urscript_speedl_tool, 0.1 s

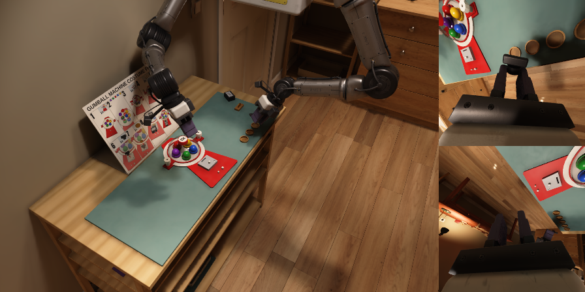R -94 729 835, 42 88 -21, -37 38 85, 24. L 158 879 1078, -52 85 -2, 78 49 40, 21. Base. Camera 999, 0 69 72, 100 0 0

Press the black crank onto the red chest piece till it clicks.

speedl(in_tool([-0.142, 0.073, 0.155, 0.26, -0.60, -1.20]), a=5) # right
rq_move(191) # right
speedl(in_tool([-0.108, -0.213, 0.028, 0.18, 0.28, -1.25]), a=5) # left
rq_move(210) # left
set_base([0.000, 0.000, 0.00])
